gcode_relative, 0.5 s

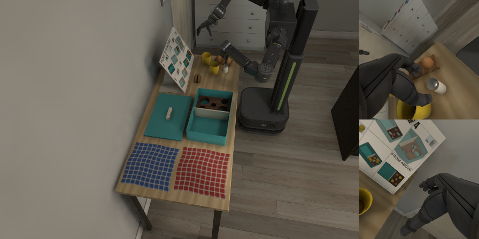R 566 58 188, 0 0 -100, 100 0 0, 81, tips 13 -10 103, 18 89 104, 3 90 105, -11 90 102, -24 88 86. L 384 253 116, 0 1 -100, -4 100 1, 46, tips 13 -10 104, 20 -69 105, 5 -69 105, -8 -33 55, -18 -33 50. Base. Camera 342 1705 1229, 18 -61 -77, -98 -20 -7

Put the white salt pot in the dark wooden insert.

T2 G91 G1 X-0.6 Y-5.1 Z-0.5 A-0.1 B0.3 C-1.2 S46.7
